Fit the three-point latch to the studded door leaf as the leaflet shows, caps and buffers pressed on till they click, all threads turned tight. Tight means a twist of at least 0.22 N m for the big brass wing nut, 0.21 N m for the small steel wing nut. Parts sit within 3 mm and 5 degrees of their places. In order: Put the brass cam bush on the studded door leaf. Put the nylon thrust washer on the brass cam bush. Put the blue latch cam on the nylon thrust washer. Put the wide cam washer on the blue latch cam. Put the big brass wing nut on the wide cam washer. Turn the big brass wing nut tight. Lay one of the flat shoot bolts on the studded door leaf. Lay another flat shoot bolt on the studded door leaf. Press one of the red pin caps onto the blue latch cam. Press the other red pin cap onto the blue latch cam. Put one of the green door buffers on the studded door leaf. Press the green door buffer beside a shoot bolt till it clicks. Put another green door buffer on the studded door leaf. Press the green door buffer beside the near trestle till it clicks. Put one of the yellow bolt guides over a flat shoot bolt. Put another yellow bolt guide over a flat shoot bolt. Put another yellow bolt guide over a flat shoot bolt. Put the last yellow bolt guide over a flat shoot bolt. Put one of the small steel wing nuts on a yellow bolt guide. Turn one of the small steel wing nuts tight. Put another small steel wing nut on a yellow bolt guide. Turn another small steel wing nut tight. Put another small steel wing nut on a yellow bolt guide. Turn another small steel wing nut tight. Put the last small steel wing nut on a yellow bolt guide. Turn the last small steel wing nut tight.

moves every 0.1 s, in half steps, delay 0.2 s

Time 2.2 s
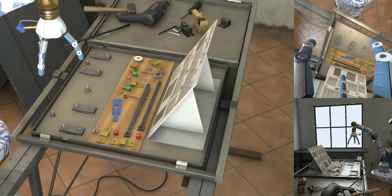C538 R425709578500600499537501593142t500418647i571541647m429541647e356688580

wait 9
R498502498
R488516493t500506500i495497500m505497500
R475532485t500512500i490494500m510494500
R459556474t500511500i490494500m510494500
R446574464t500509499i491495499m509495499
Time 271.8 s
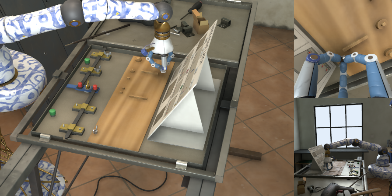C538 R514769655501600500481500598008t500486633i509506631m490507632e434699638

R428490451500498500500t500508495i495494496
R409496438i495494495m505493495
R399496429500498502500t500509494i494494495e425418431
R394498425500496502500t500510493i494494494m506492494e421426439
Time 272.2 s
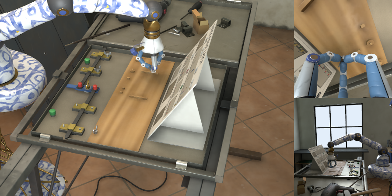C538 R502766647501600499480501598008t500486633i509505632m490507632e427686630

R392500425
R393498427502498502500
R393498427
R394498425500498502500
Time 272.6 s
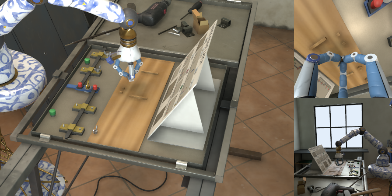C538 R480766632501600499479501598008t500486634i509505631m490506632e411669618

R393498427500496502500
R393498427
R395500427500498504500
R405504432
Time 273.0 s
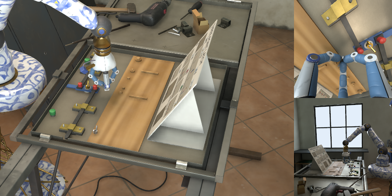C538 R458766617501600500477501597008t500486634i509505631m490506632e393658614

R417508442500498502500
R438512457
R457514470t500510492i494493495m505492495
R477510483
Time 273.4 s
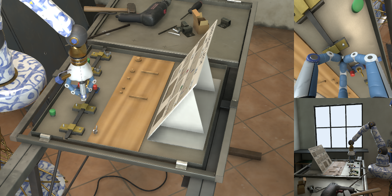C538 R439767604501600500476500597008t500486634i509505631m490506632e379652614

hold
hold
hold
hold
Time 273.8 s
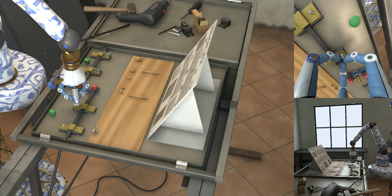C538 R435769601500600500476500597008t500486634i509504631m490506632e376652613

R500500502492498500500
R500502502484498501500t500511491i495494495m504492496
R500502504480500501500
R500504502482500501500
R500504502482500501500
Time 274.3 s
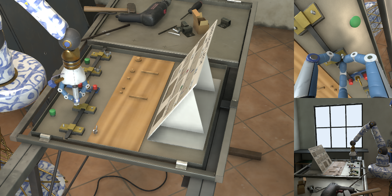C538 R435769601500600495475505597008t500486634i509504631m490506632e377651616

R500502502480500501500
R500502504480500501500
R500504504482500501500
hold
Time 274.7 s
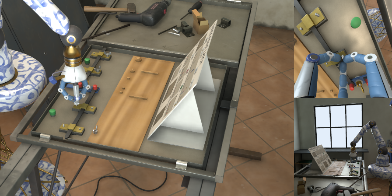C538 R435770601499598481475518595008t500486634i509504631m490506632e379650620

R500502500496500500500
hold
hold
hold
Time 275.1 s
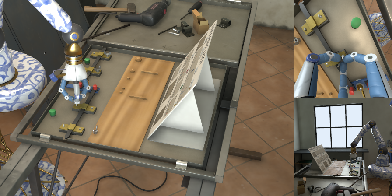C538 R435770601499596473475526593008t500486634i509504631m490506632e381650622

R500502500t500512490i496494496m503492496
R500504500500500498500
R500506500
R498506500
R500506500
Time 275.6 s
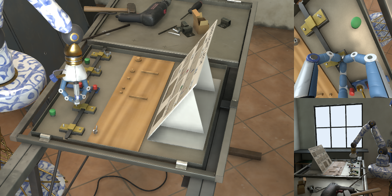C538 R435771601500596473475526593008t500486634i509504631m490506632e381650622

R500506500
R498506500
R498506500
hold
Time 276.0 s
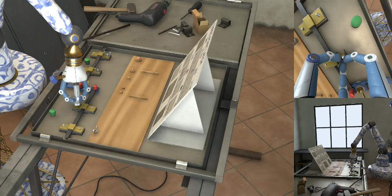C538 R435772601500596473475526593008t500486634i509504631m490506632e382651622

R500500500
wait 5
R498500498t500509493i498495498m502496498
Rt500503498i499499499m501498499
Rt500499500i501500500m499500500
Rt500498500i501501500m499501500
Rt500497500i503501500m498501500
Rt500497500i503502500m498502500
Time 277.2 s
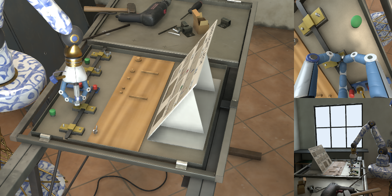C538 R435773601500596473475526593008t500485633i509504631m490506632e382651622

Rt500494500i507504501m494504501
Rt500490500i511507501m489506501
Rt500491499i511507501m489506500
hold
